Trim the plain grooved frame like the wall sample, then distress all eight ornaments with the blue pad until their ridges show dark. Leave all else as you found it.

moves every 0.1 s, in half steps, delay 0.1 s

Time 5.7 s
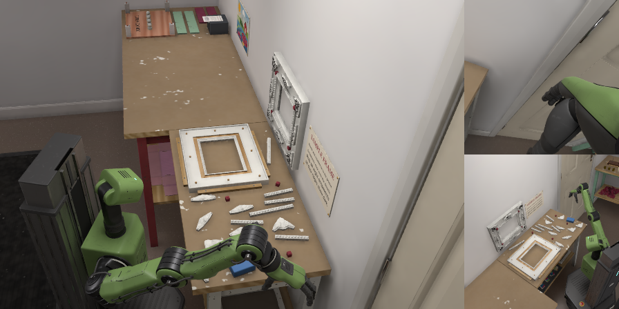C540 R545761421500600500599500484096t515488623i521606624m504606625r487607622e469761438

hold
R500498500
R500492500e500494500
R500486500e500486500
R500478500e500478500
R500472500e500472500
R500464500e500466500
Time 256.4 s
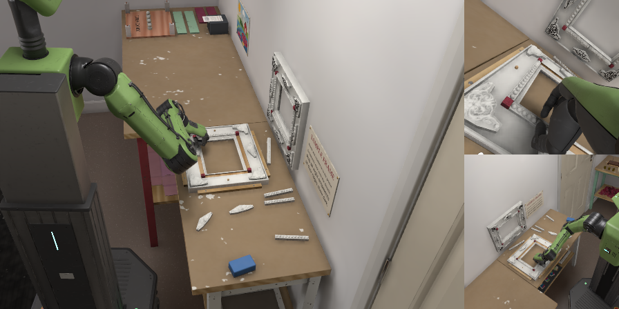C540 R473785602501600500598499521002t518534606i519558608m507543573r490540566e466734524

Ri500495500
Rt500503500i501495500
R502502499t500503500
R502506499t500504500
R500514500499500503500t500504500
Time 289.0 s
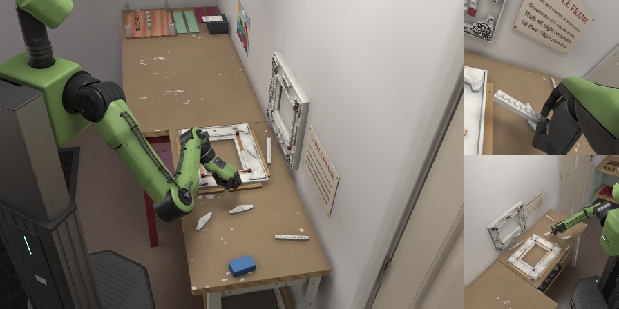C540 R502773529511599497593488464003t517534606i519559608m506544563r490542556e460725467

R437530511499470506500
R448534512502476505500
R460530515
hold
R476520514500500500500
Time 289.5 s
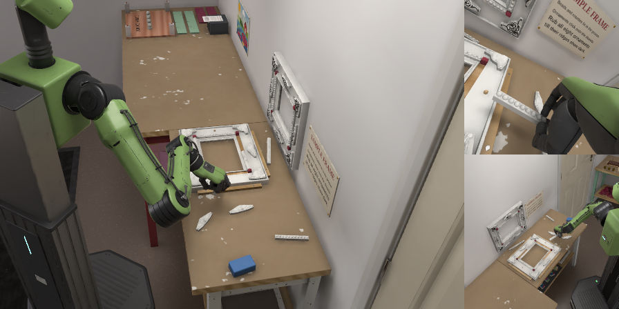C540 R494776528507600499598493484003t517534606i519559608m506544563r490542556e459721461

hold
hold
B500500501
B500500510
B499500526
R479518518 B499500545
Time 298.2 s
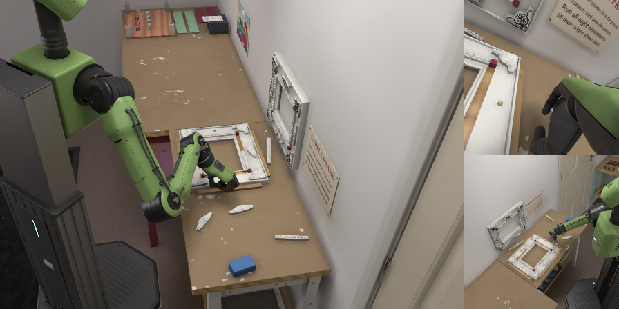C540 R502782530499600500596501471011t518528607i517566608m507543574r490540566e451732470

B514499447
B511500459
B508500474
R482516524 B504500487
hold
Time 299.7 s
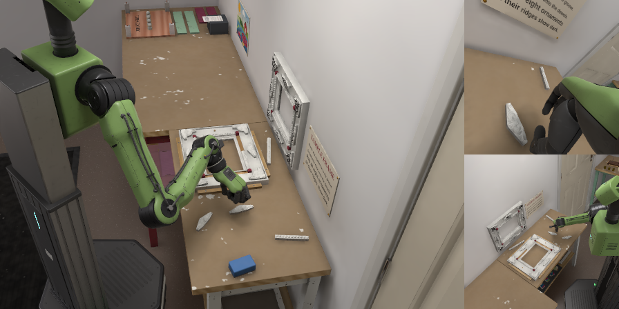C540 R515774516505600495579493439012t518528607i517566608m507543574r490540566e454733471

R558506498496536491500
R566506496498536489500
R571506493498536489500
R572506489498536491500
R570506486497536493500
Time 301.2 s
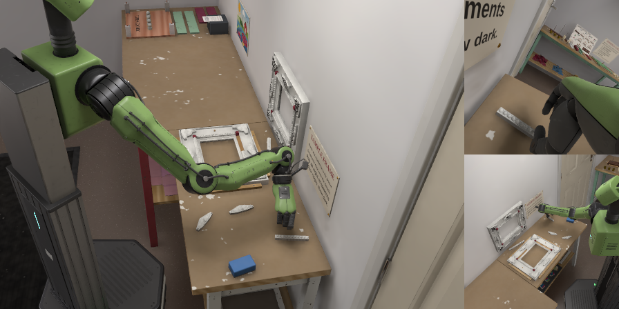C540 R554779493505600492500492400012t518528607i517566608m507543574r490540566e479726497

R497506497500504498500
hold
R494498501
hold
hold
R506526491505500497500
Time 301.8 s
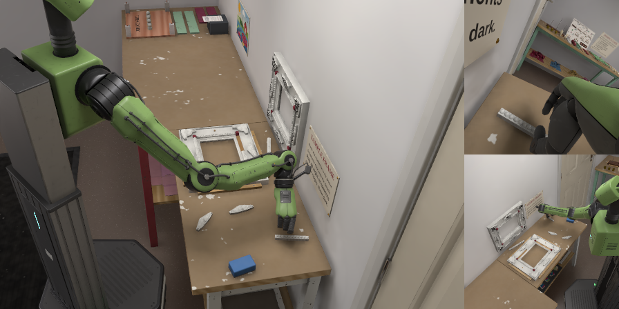C540 R555780493506600492499492400012t518528607i517566608m507543574r490540566e480726497

R514550484508502493500
R509542488507502495500
R499514496503500497500
hold
hold
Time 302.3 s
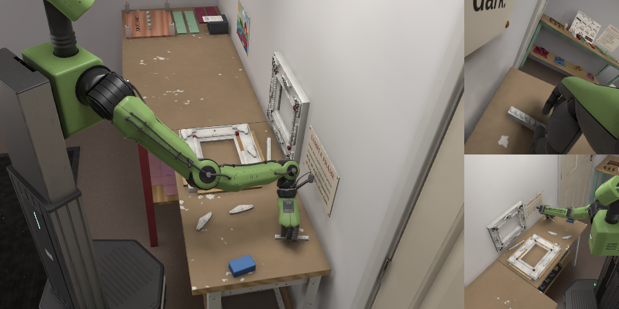C540 R558788491509600496498497400012t518528607i517566608m507543574r490540566e481725500

hold
hold
R490504498
R490514498502500498500
R490516498
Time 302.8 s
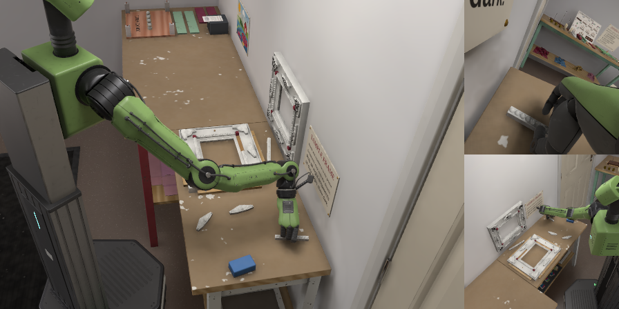C540 R558790491509600497498498400012t518528607i517566608m507543574r490540566e480726500

R490512498
R488506497502500500500
R488504499t500502500
R488500499t500503499i500498499m500500499
R488498499t500503500i500498500m499500500
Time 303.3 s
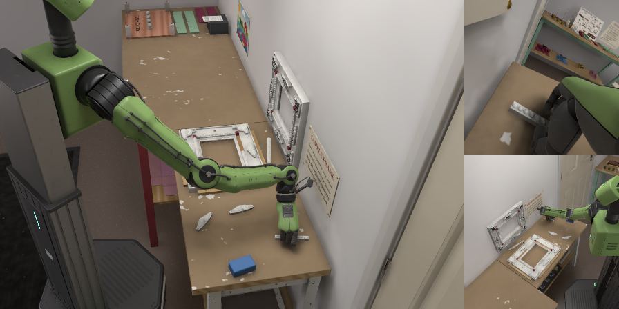C540 R558793491509600499498499400010t518529606i517565607m507544574r490540566e481726502

Rt500502499i500498499
Rt500503499i500496499m500500498r500500498
Rt500499500i500499500m500500501r501500500
Rt500501500i500497500m500500499r500500499
Rt500499501i500501501m500500502r500500501
hold
Rr500500501
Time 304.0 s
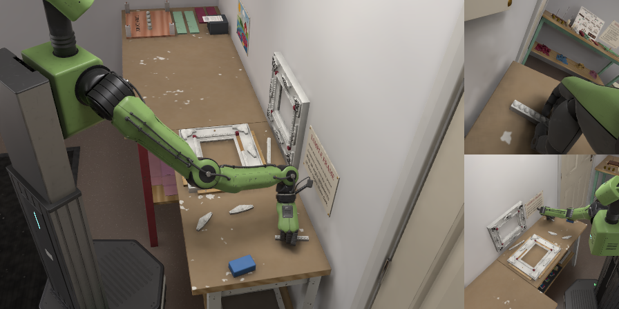C540 R558793491509600499498499400007t518531606i518563608m506543574r490540566e481726502

R488496497t500499500
Rt500505500i500495500
hold
hold
Rt500498499i500499499
Rt500500498i500497498m500500499r500500499
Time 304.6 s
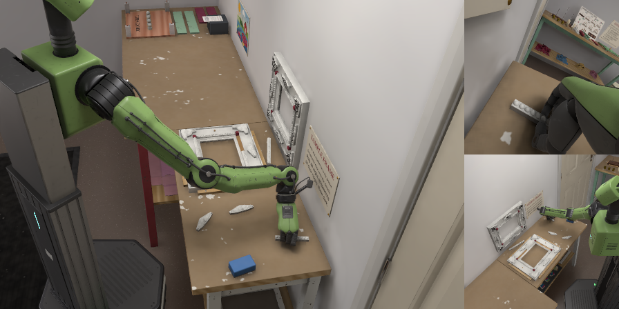C540 R558793491509600499498499400002t518534607i518560608m506543574r490540566e481726502

Rt501503497i501495497m500500497r500500497
Rt501505497i501495497
Rt501506498i501495498m500500497r500500497
Rm500500497r500500497
Rm500500497
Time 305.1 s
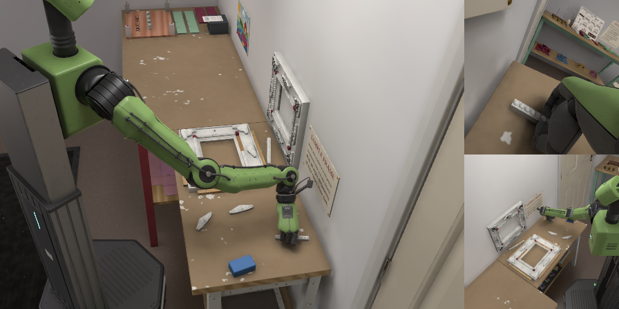C540 R558793491509600499498499400002t518534606i518559607m506543570r490540562e481726502

Ri501494498m500500497r500500497
Rm500500497r500501497
R488492499
R490482500498498500500i501494497m500500497r500501497
R490468500496494499500
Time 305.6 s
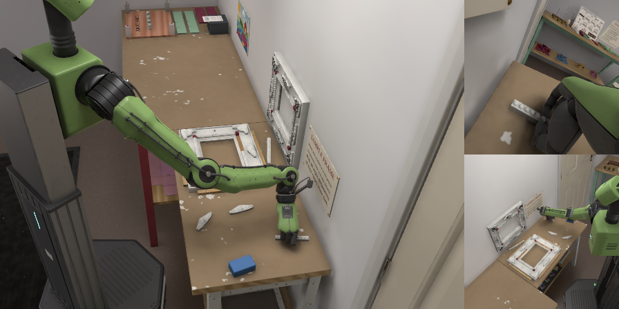C540 R558793491509600499498499400002t518534606i518559608m506543566r490541558e480726501

R493446505494490501500
R493432513491486502500m500501498r500501499
R495428532494478501500
R492440547496470501500
R490460557497464503500
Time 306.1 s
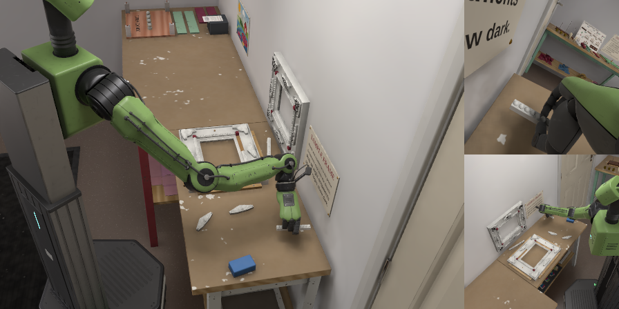C540 R558778496509599495515493401003t518534606i518559608m506544563r490542556e479726495

R487480561499464504500
R489494563502464502500
R490500565502464502500
R490504565502464502500
R490506567502466502500
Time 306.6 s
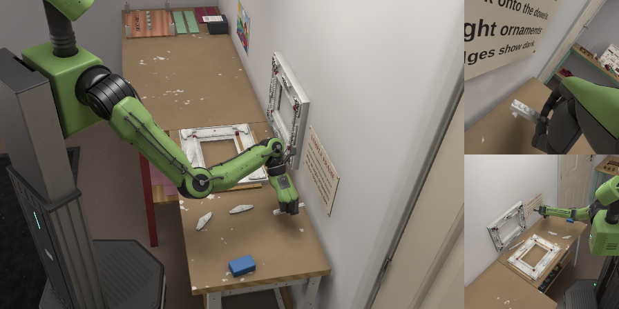C540 R555774509508600498543495410003t518534606i518559608m506544563r490543556e474730493

R489506569502466500500
R491506572502464500500
R490508574502464500500
R492510576502464500500
R490510576500464500500
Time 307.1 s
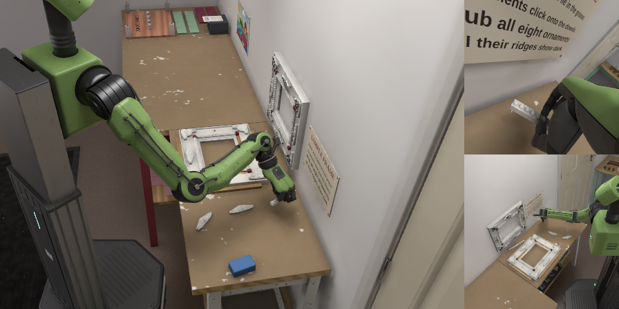C540 R551774523506600503572497430003t518534606i518559608m506544563r490543556e471733493

R488510577500466500500
R487512581500466500500
R487512581500464500500
R486512583498464498500
R482512582498466498500
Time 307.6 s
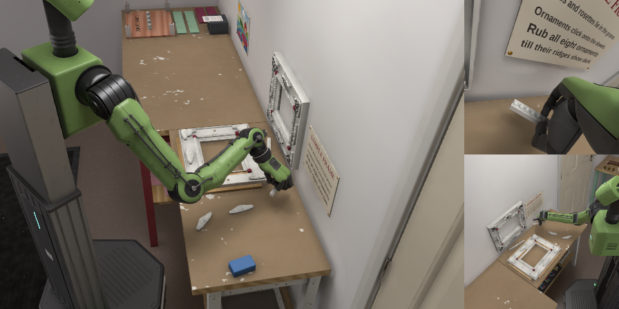C540 R549774536505600504589498454003t518534606i518559608m506544563r490543556e468736496

R484512576498472498500
R484512566498478498500
R490514549500488498500
R490514537500496498500
hold
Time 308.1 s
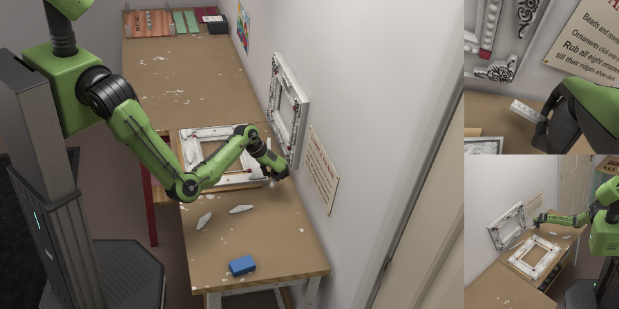C540 R547775545505600505596497472003t518534606i518559608m506544563r490543556e466739499

hold
hold
B498500508
B495500522
B491500539
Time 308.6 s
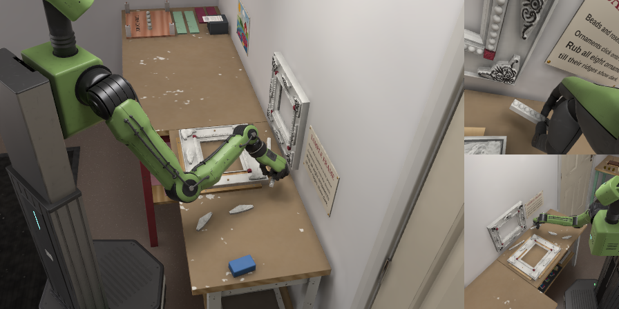C540 R545775551504600506597497476003t518534606i518559608m506544563r490543556e466739501

R491510529 B488499553
R490510530 B485499564
R489510530 B483499572
B482499575
R487510525499500497500 B482499576
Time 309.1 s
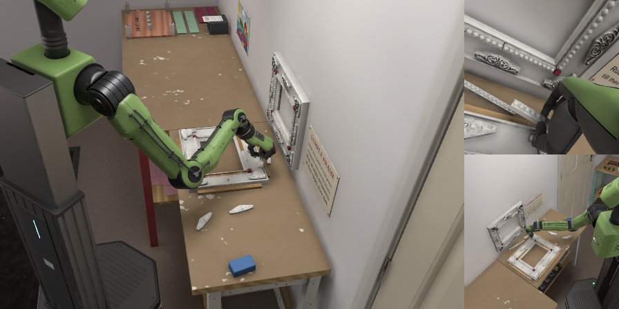C540 R533775580503600507600497496003t518534606i518559608m506544563r490543556e466739516

B482499575
B484499568
B487499554
B491499539
B495499522
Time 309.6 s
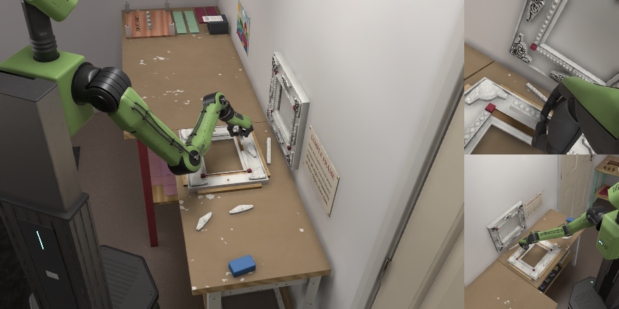C540 R514774608502600507598497519003t518534606i518559608m506544563r490543556e463739530

R481514521
R482514519
hold
hold
hold
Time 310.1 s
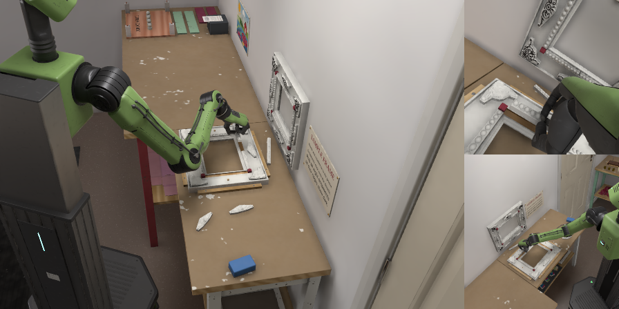C540 R514775609502600507598497520003t518534606i518559608m506544563r490543556e463738530

R488536524 B500500500
R497558529502502501500
R502564530502502501500
R500552528502502501500
R493534525
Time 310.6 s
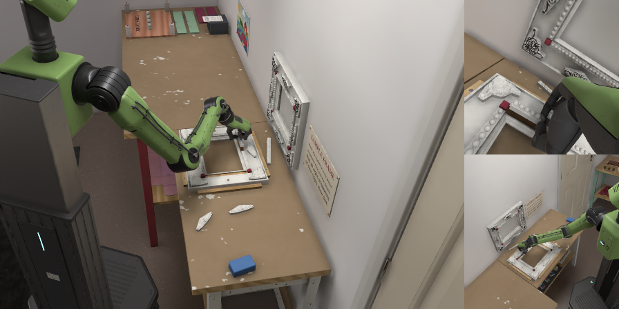C540 R517784610499600508598499519003t518534606i518559608m506544563r490543556e462739533

hold
hold
hold
R486514520492500501500
R489516522485500503500
R487518523487500503500
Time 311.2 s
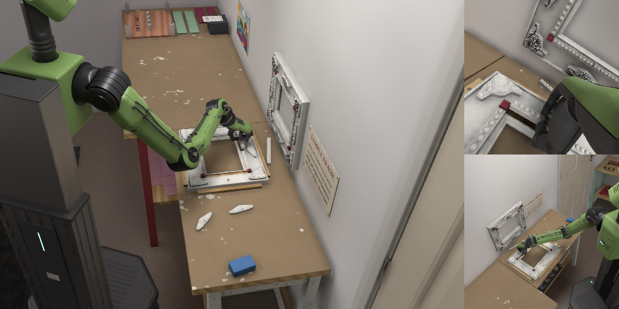C540 R518785610498600504598502520003t518534606i518559608m506544563r490543556e462739536

R484520523t500505498i501493496m500501499r500501500
R484520520
R484516523501502498500
R482518522508502496500
R482520519514502493500
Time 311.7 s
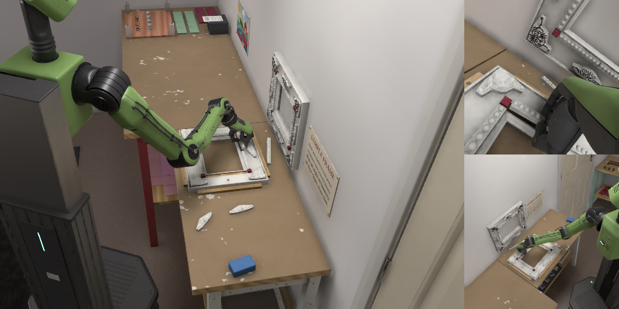C540 R518787611496600503598503520003t518534606i518559608m506545562r490543556e461739536

R482522516
R483520517
R482520519
R479516519
R476516519
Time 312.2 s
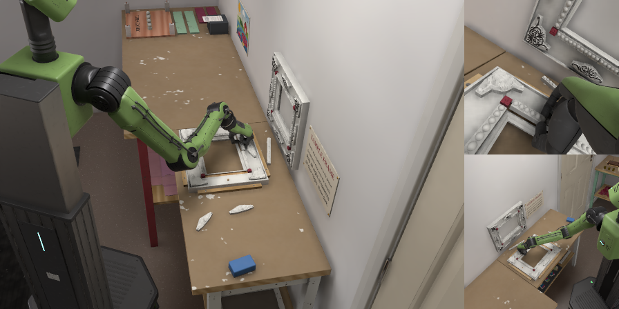C540 R518788611498600509598500520003t518534606i518559608m506545562r490543556e461740534

R478516518500500500500
hold
R482516519
hold
hold
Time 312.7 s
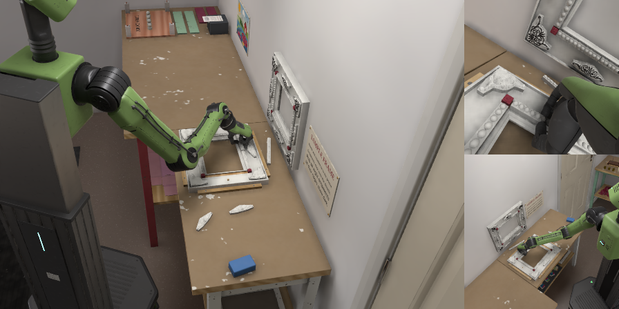C540 R517789611498600509598500520003t518534606i518559607m506545562r490543556e461740534

R482514519500500497500t500504499i501495498
R482510519t500501499i500498499
Rt500499500i500501500
Rt500498500i500502500
R482510519t500496500i500503500
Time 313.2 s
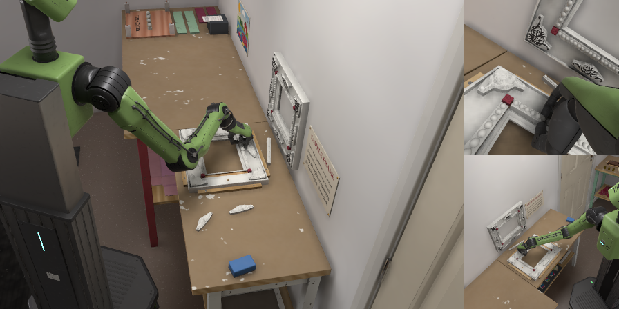C540 R517789611498600509598500520005t518533606i518560608m506545562r490543556e461740533

R482508519
R482502519t500499500i500503500m500500501
R482498519500502497500t499504500i500496500m500498512r500497510
R482496519
R482496522497500497500t500505500
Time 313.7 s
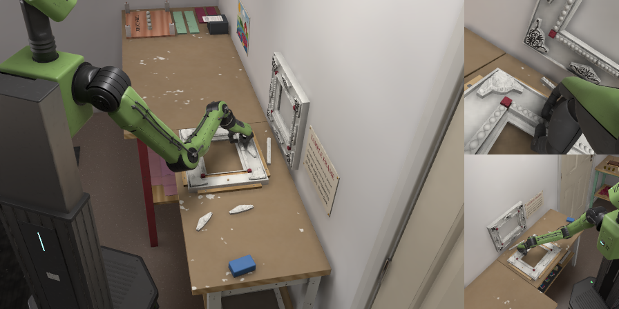C540 R518786610499600509598499519003t517533606i518559608m506543573r490540565e461739533

R482500522490498500500i500495500
R484506523486498501500i500495500
R482512522487500503500t500502500i501495500
R482514522494500501500t500502500i501495499
Rt500503500
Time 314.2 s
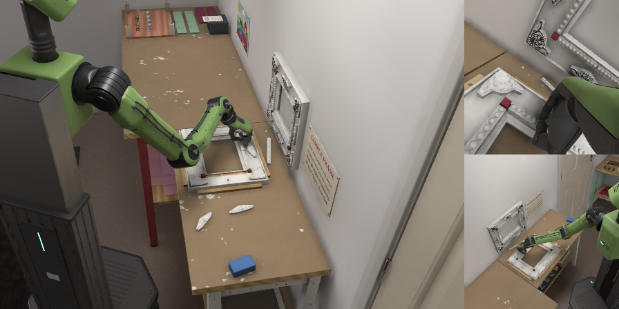C540 R517785611497600501598503521000t518537606i519553608m506543574r490540566e462739537

R484516520t500503500i500498500
R485526521t500504500
R484534520500500500500t500504500
R482532519t500500499
Rt501502499i501497499m500500499r500500499
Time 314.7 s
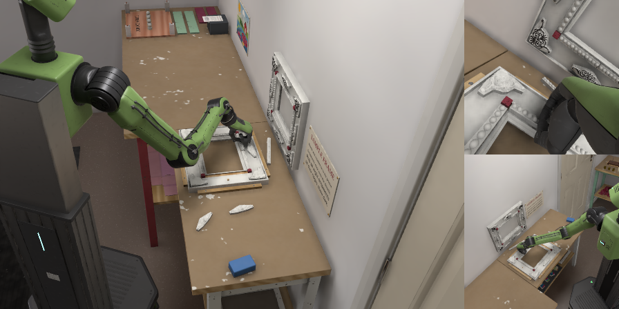C540 R517786611497600503598502522000t517539606i519551607m506543574r490540566e461739537

Rt501503499m500500497r500500497
hold
R483530517i500497500m500500497r500500497
R483534517497498500500m500500497r500500497
R485538519
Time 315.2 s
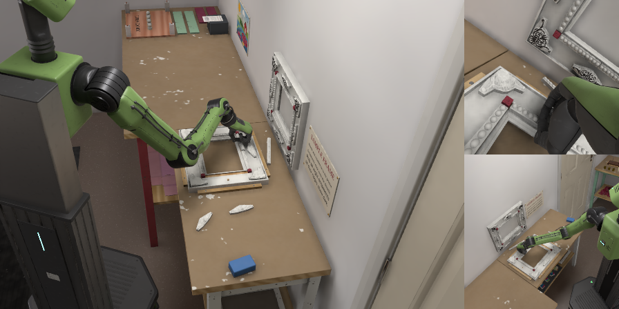C540 R517786611497600503597502522000t517539605i520550606m506543570r490541561e461739537

R485540516497498500500
Rm500501498r500501499
hold
hold
R485540516497498500500
R485546516
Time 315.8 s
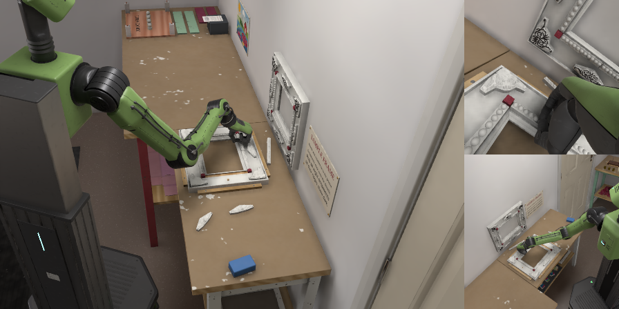C540 R517787611498600503597502524000t517539605i520550605m506544567r490541560e461739536

R485546516
hold
hold
R483520517496500499500
R482494519498500496500
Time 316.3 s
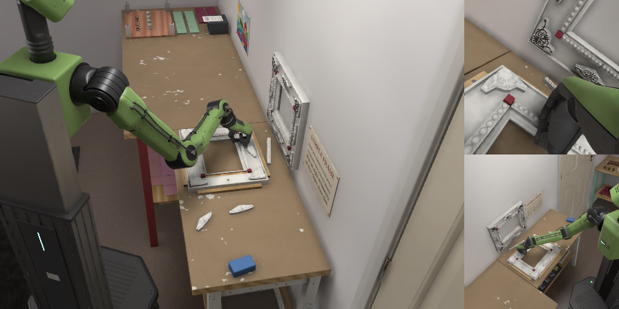C540 R517787611498600503597501524000t517539606i520550606m506544567r490541560e461739536

R484470520498502493500
R484454520t501504498i501497498m500500499r500500499
R481470520t501505497i501495497m500500498r500501498
R479496522t501506497m500500498
R484512523498500499500m500500497r500501498
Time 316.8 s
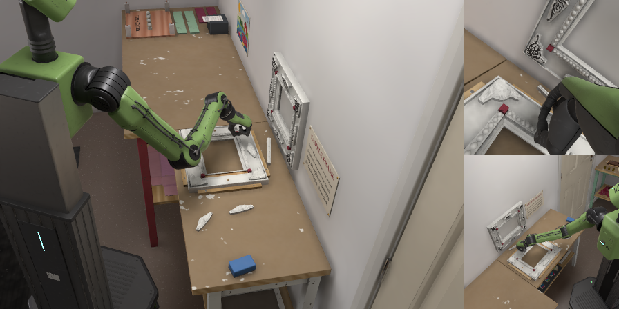C540 R517778611501600503597499524000t517540606i520550607m506544566r490542558e463738535

Rr500501498
Rm500501498r500501498
Rt500501499i499499499
R479512522m500500501r500499501
R483516524i500499500m500499503r500499503
